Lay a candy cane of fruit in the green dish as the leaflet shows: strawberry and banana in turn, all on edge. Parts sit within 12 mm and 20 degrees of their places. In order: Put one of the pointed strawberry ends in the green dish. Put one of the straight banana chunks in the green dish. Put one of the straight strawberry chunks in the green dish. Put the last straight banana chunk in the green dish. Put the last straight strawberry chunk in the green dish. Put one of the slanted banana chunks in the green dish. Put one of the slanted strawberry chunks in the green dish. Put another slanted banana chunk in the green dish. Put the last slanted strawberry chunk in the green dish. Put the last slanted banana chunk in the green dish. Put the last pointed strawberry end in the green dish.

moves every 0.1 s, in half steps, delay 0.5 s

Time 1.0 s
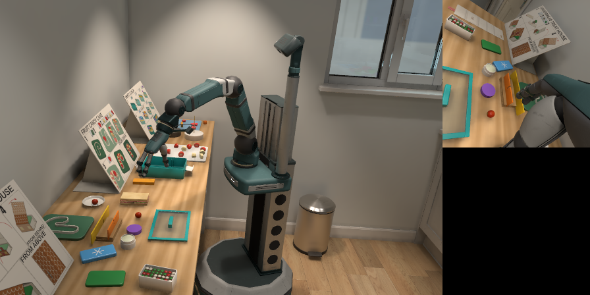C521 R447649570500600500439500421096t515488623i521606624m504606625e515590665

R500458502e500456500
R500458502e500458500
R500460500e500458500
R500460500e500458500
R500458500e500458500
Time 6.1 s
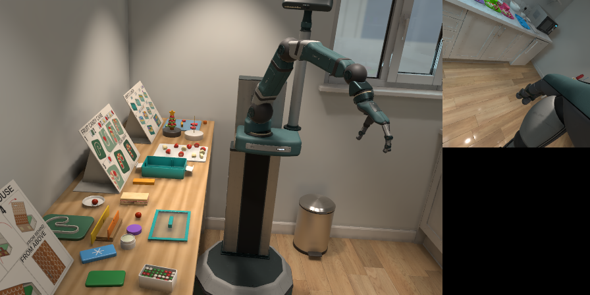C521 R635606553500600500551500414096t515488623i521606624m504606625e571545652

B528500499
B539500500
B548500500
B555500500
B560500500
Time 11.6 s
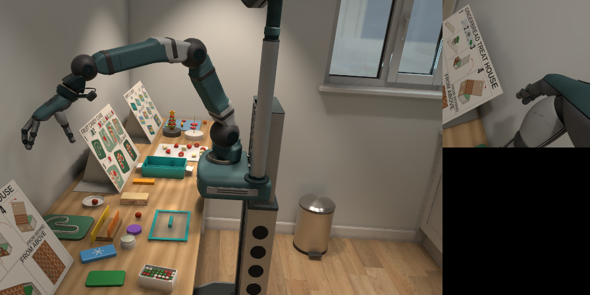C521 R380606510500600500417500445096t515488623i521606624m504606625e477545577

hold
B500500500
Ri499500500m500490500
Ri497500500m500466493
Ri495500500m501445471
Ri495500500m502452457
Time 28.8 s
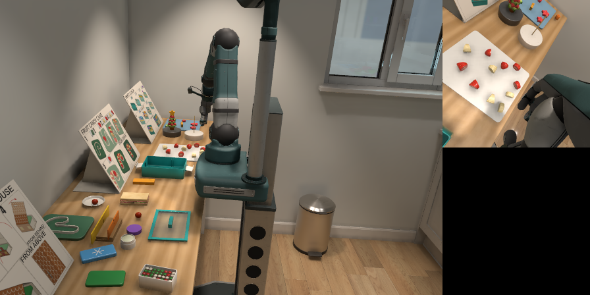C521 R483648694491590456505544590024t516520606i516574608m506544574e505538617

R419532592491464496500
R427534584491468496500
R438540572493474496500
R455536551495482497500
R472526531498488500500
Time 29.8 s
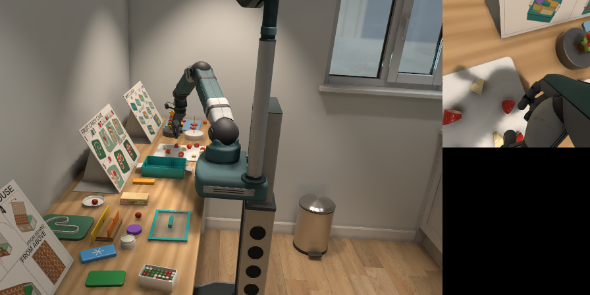C521 R451677732526580445466560572024t516520606i516574608m506544574e481576667

hold
Rt502495507
Rt499496506
Rt499496505
Rt498496505
Rt499495504
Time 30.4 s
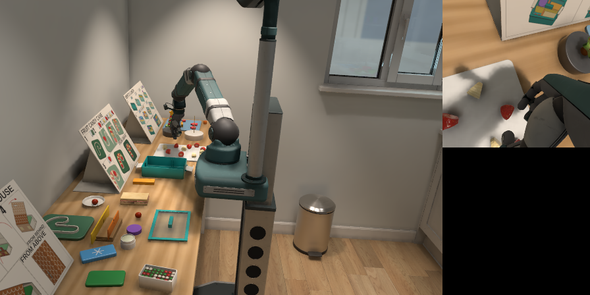C521 R450678733527580446465560572027t519517611i516574608m506544574e480580668

Rt499495503
Rt499495503
Rt499495502
Rt499495502
Rt499495501
R500502500t501498500
R500506500500496500500t501498500
R500514500500492500500t501498500
R500522500500494500500t501496500
R500526500500496500500
R500526500t501498500
R500524500
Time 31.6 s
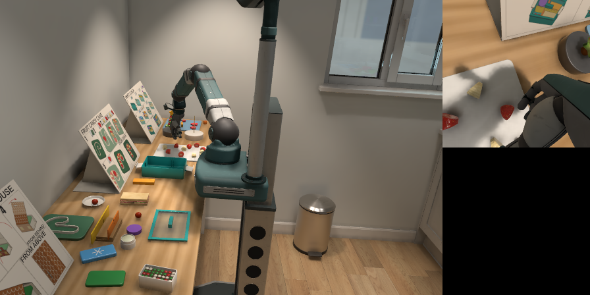C521 R450679733527580446465560572044t517500624i516574608m506544574e480580669

R500516500t501499500
R500510500t501497500
hold
Rt501499500
Rt499500500
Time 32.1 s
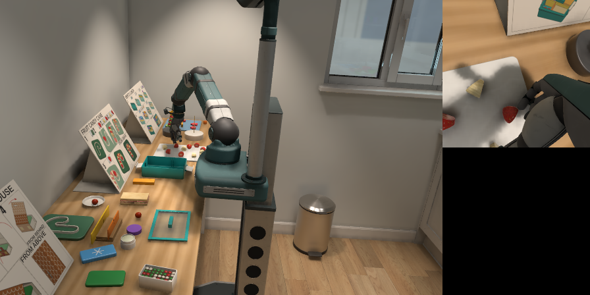C521 R451685733529580447462560570048t518495624i516574608m506544574e479583670

hold
Rt499500500
hold
R500502500
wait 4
Rt498502500
Rt497513502
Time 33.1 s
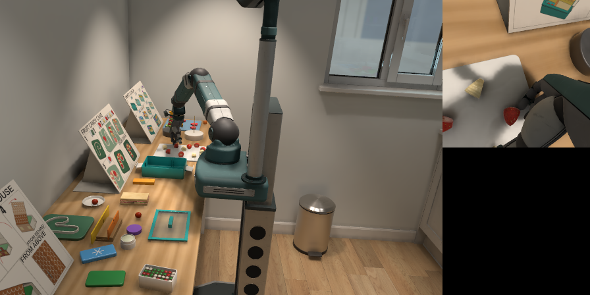C521 R451687733529580447461560570050t519493624i517573608m506544574e479584671

Rt496510502
Rt497510502
Rt499510501
Rt500511501
Rt500511501
Rt500510501
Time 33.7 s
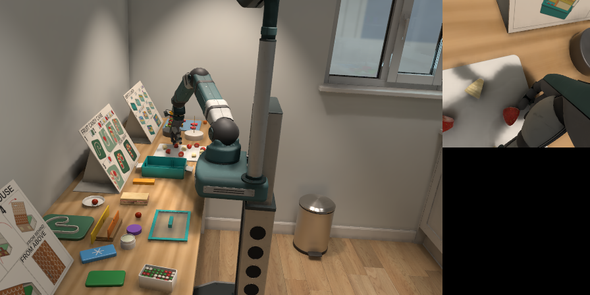C521 R451687733529580447461560570043t516500625i517573608m506544574e479584671

Rt501510500
Rt501511500
Rt501512499
Rt500512498
Rt500512498
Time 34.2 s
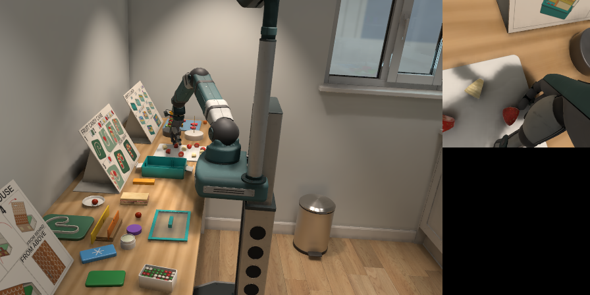C521 R451687733529580447461560570028t515515628i517573608m506544574e479584671

Rt500512497
Rt501511497
Rt501512496
Rt501512496
Rt502509496
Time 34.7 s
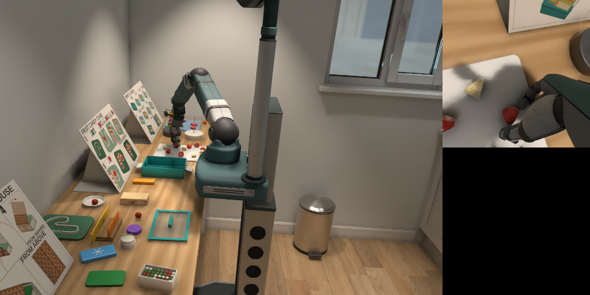C521 R451687733529580447461560570011t515533626i517573608m506544574e479584671

hold
hold
hold
hold
hold
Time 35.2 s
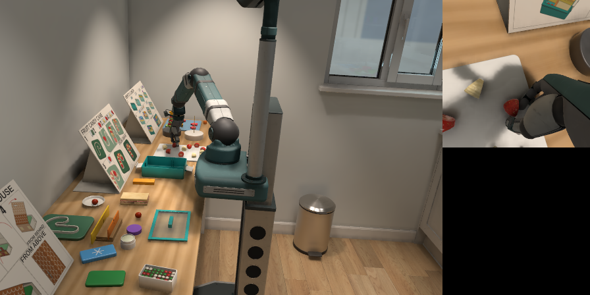C521 R451687733529580447461560570000t516549622i517573608m506544574e479584671

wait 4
R497498503t500482502
R496494507t500473496
R497490505t498467487
R500484502
R500472500t498491490
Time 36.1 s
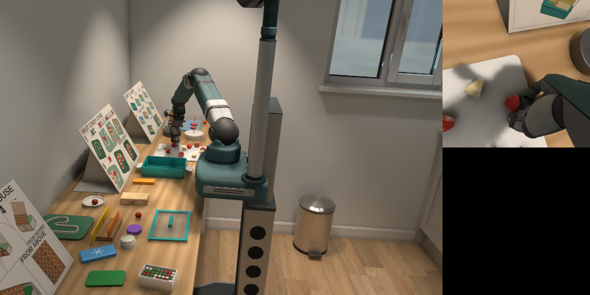C521 R451687733529580447461560570000t518553620i517573608m506544574e479584671

R500462500
R500464500
R500474498
R501486496
R503498495
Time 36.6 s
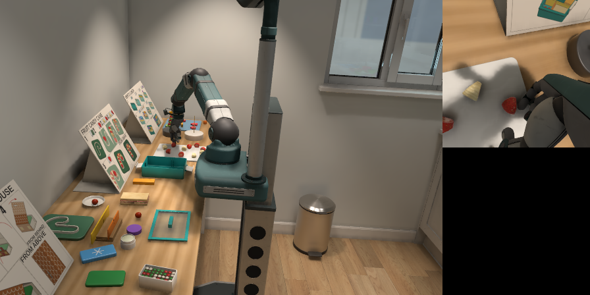C521 R450684734529580447462560570025t517519609i516574608m506544574e479583670

R503506495
R501506496
R500504498
hold
hold
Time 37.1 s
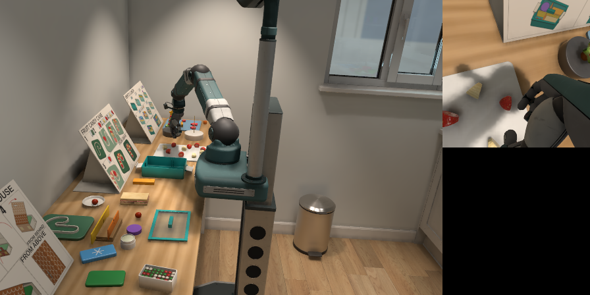C521 R450677734529580447462560570023t516520606i516574608m506544574e480580669

hold
Rt504494508
hold
Rt502495508
Rt499496506
Rt499496505
Rt499496504
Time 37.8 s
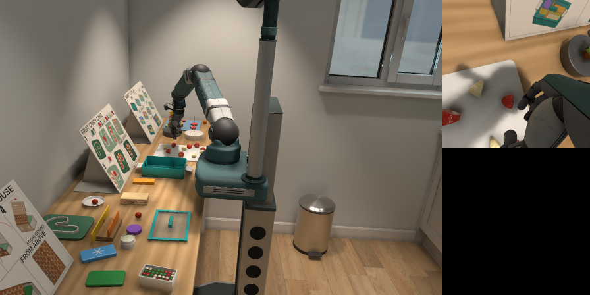C521 R451678733529580447462560570023t516520606i516574608m506544574e480580668

Rt499496504
Rt499495503
Rt499495503
Rt499495502
Rt499495502
Rt499495501
Rt499500499
R498496501500492500500t501511492
R495494503500482500500t500516483
R489492504500468500500t499514484
R484494507500454500500t498507494i500498499
R484500509500448500500t499504504i501492498m500500498
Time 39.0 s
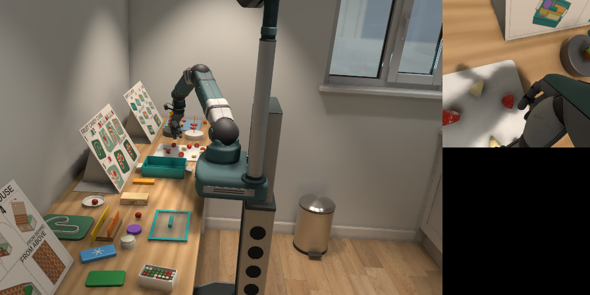C521 R451678733529580447462560570043t517501624i516574608m506544574e480580668

R486504507500448500500t500502498i500501500m500500499
R489506504500462500500t500505495i500497499m500500499
R493506503500476500500t500497496i499505501m500500501
R498504501500488500500t500498499i499502501
Ri499503501
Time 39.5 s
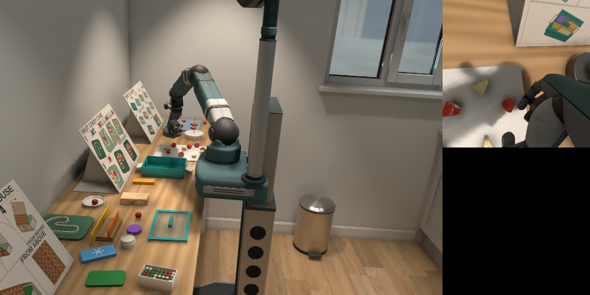C521 R449677734540580455446560559026t516518608i516573607m506544574e478581669

Ri500501500
Rt500501500
Rt502498505
Rt504495508
R500500500t503495507
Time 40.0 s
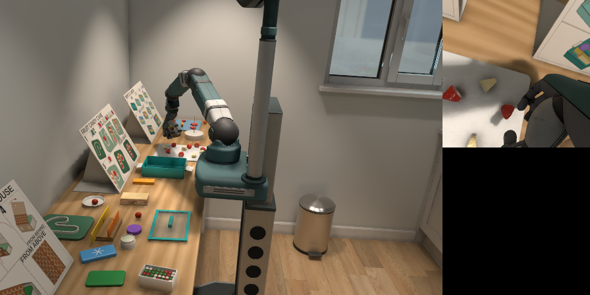C521 R447678736552580470431560540024t516519607i517573607m506544574e476584669

Rt501495506
Rt499496505
Rt499496505
Rt499496504
Rt499496503
Rt499495503
Rt499495502
Rt499495502
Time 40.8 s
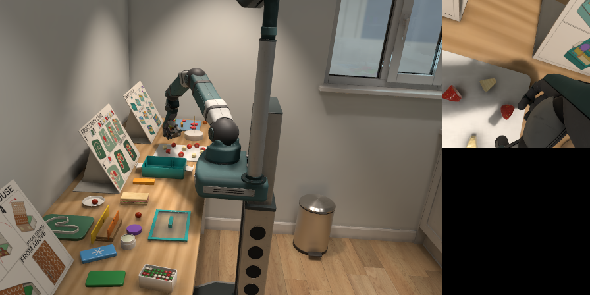C521 R447678736552580470431560540032t519512618i517574607m506544574e476584669

Rt499495501
Rt499495501
R500502500t501498500
R500508500t501499500
R500514500t501499500
R500522500500498500500t501497500
R500526500
R500526500t501499500
R500524500t501499500
R500518500t501498500
R500510500t501498500
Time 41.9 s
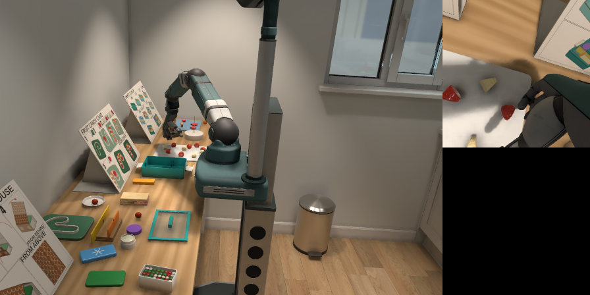C521 R447680736552580470431560540045t517499624i517574607m506544574e476585670

R500504500t501500500
hold
Rt501500500
Rt501498500
Rt501498500
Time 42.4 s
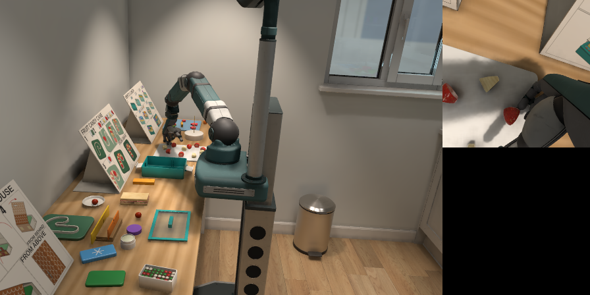C521 R447686736552580470431560539048t519496624i517574607m506544574e475589671

Rt501500500
Rt499500499
Rt496508502
Rt495510502
Rt497510502
Rt498510502
Rt500510501
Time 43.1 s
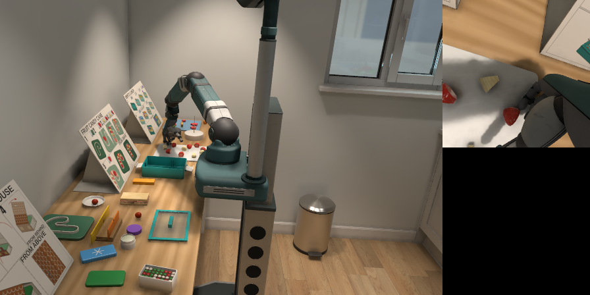C521 R447687736552580470430560539049t521494624i517573607m506544574e475589671

Rt499510501
Rt499510501
Rt502510500
Rt502511500
Rt501511499
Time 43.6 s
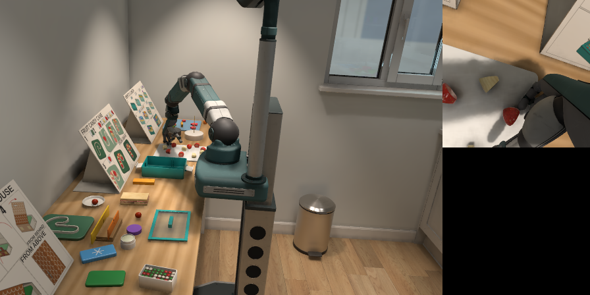C521 R447687736552580470430560539038t516505626i517573607m506544574e475589671

Rt499510499
Rt498510499
Rt498510498
Rt500511498
Rt501511497
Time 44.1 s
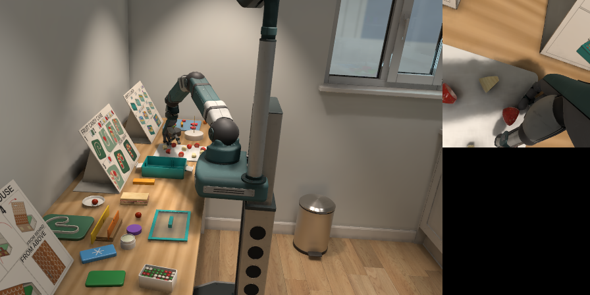C521 R447687736552580470430560539022t517521627i517573607m506544574e475589671

Rt501511497
R500502500t501511496
Rt502509497
hold
R498496500t502507498
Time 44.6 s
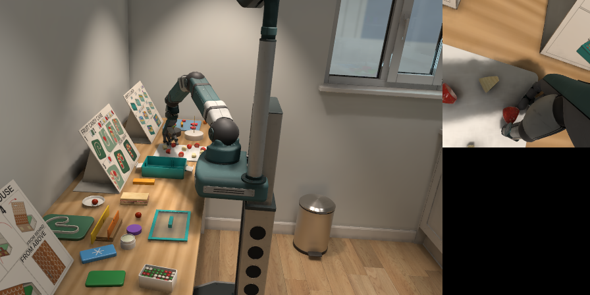C521 R447687736552580470430560539007t515537626i517573607m506544574e475589671

R498488500
R500474500
R500460498
R501456488
R500460473500496500500
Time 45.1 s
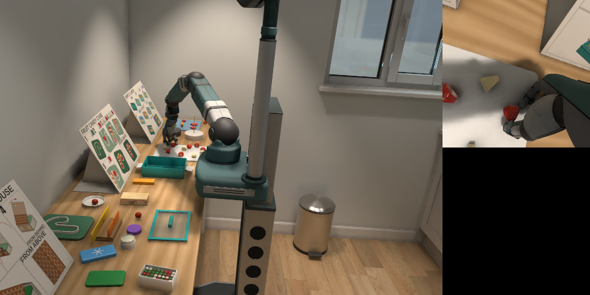C521 R447687736552580470430560539004t516540625i516575607m506544574e475589671

R497466444500492500500
R495472415500488500500
R491478389498484500500
R489486372498480500500
R488490368500478500500
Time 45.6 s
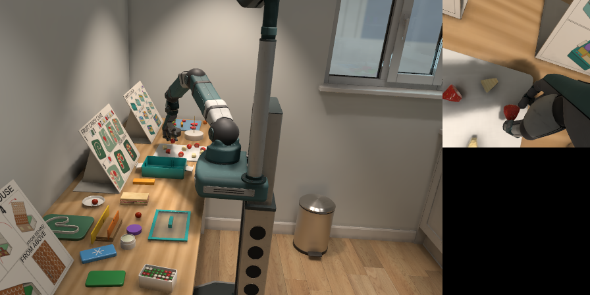C521 R447679735552580470430560539004t517541624i516576608m506544574e476584669

R486490365500474500500
R482490364498472500500
R480492368499470498500
R477494369498468500500
R476494367498464500500
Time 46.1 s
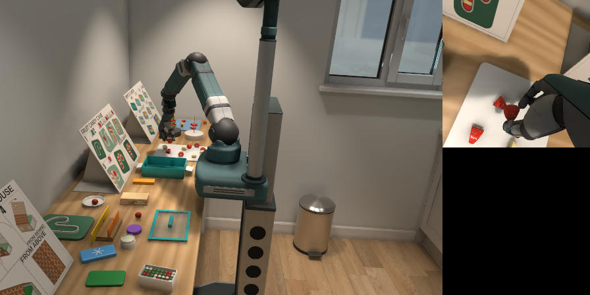C521 R445672711556580478426560530004t517541624i516576608m506544574e476564654

R471496368498462500500
R469496370500458500500
R467498369500456500500
R465498369499454498500
R461498370499452498500
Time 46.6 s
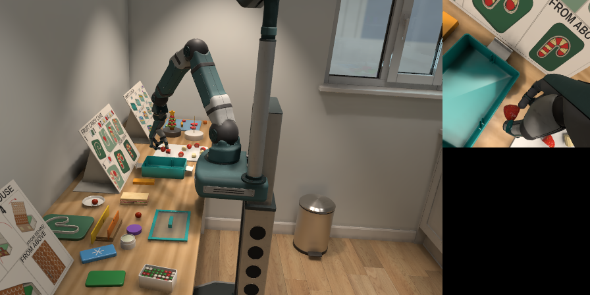C521 R441670675560580494420560509004t516541624i516576608m506544574e477549633

R459500369500450500500
R457502369500448500500
R454502370500450500500
R452502372500452500500
R452504372500452500500
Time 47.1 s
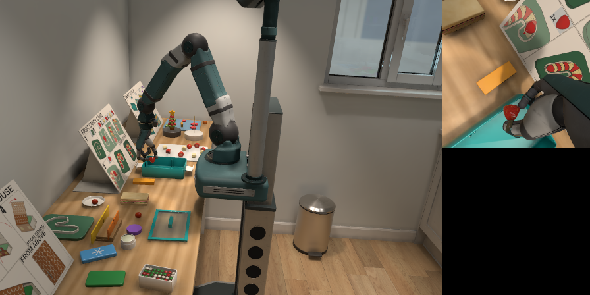C521 R433669640558580517424560477004t516541624i516576608m506544574e476544615

R450504369500454500500
R446506370500458502500
R444506372500462502500
R444508372500464500500
R442508371500466500500
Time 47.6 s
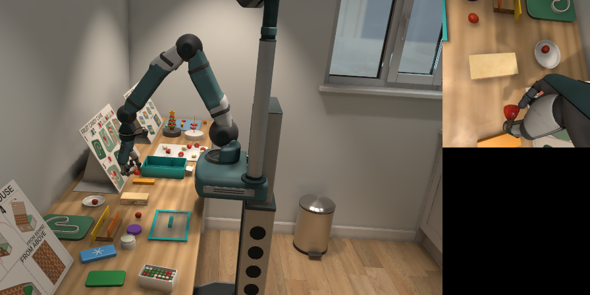C521 R421669606544580542443560445004t516541624i516576608m506544574e471544601

R439510373500470502500
R437512374500472502500
R437516374500474502500
R440518385500478502500
R446520399500482502500
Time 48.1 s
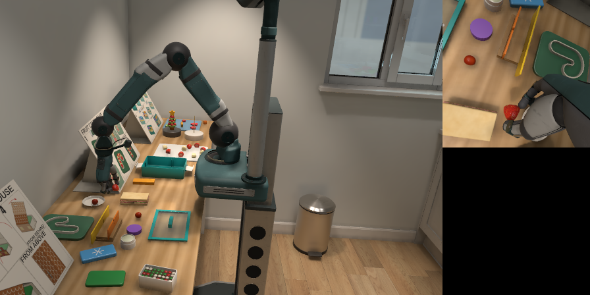C521 R407671572525580555468561427004t516541624i516576608m506544574e461551585

R460518427500486502500
R474514455500492500500
R485506478
hold
hold
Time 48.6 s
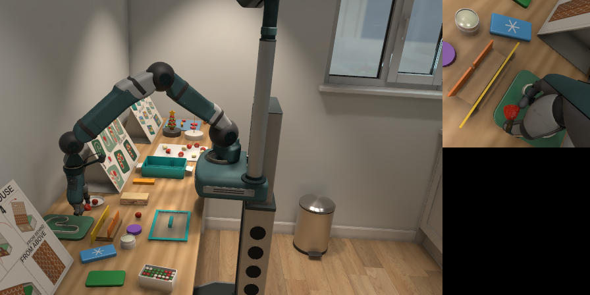C521 R391674539510580560488561421004t516541624i516576608m506544574e451567567

R500500500
R500500500500498502500
R498502500
R497504497
R497512497
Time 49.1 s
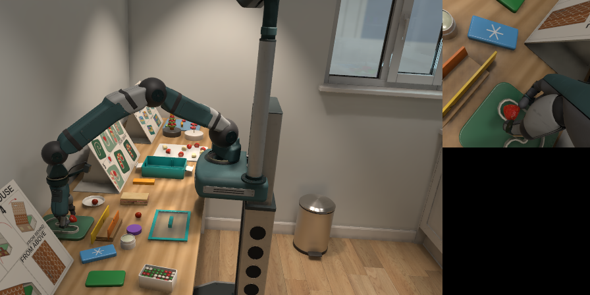C521 R384677528506580560493561421004t516541624i516576608m506544574e446577561

R498518500
R500520500
R500520500
R500518500
R500516502
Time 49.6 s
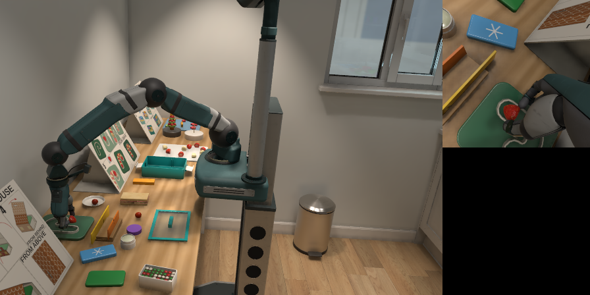C521 R384678527505580560493560420004t516541624i516576608m506544574e446577561

R500512502
R500510500
R500508500
hold
hold
